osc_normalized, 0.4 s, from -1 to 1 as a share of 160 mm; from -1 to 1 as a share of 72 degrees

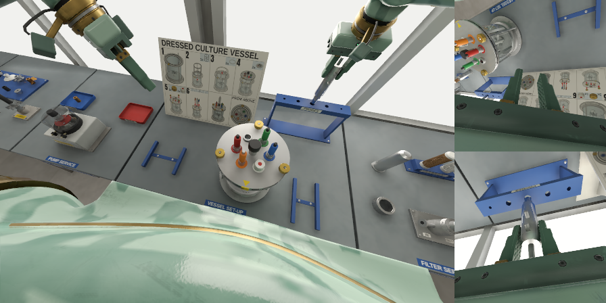R 599 -178 1101, 21 0 -98, 0 100 0, 28. L 374 280 1144, 0 -42 -91, 50 79 -36, 26. Base. Head 15 62. Camera 119 16 1384, 46 12 -88, 25 -97 0

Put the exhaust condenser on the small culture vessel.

[-0.164, 0.144, 0.224, 0.000, 0.000, 0.000, 1.00, 0.000, 0.000, 0.000, 0.000, 0.000, 0.000, 0.53, 0.000, 0.000, 0.000, 0.000, 0.000]
